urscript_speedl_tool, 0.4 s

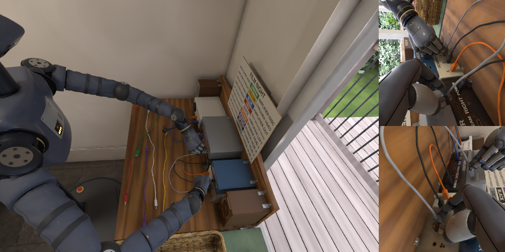R 160 827 368, 62 77 15, -14 -8 99, 0, tips 16 36 123, 17 57 126, 6 45 63, -10 43 56, -22 42 51. L 124 766 529, 66 75 6, -10 0 100, 0, tips 19 -38 124, 17 -53 125, 7 -45 65, -10 -42 58, -22 -41 52. Base. Camera 870, 7 74 67, 100 -9 0

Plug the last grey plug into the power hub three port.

speedl(in_tool([0.000, 0.000, 0.000, 0.00, 0.00, 0.00]), a=5) # right
rq_move(254) # right
set_thumb([0.000, 0.000, 0.000]) # right
set_index([0.000, 0.000, 0.000]) # right
set_middle([0.000, 0.000, 0.000]) # right
set_ring([0.000, 0.000, 0.000]) # right
set_little([0.000, 0.000, 0.000]) # right
speedl(in_tool([-0.013, 0.005, 0.010, 0.00, 0.00, 0.00]), a=5) # left
rq_move(255) # left
set_thumb([0.001, 0.003, 0.001]) # left
set_index([0.000, -0.002, 0.000]) # left
set_middle([0.000, 0.001, 0.003]) # left
set_ring([0.001, 0.001, 0.003]) # left
set_little([0.000, 0.000, 0.003]) # left
set_base([0.000, 0.000, 0.000])
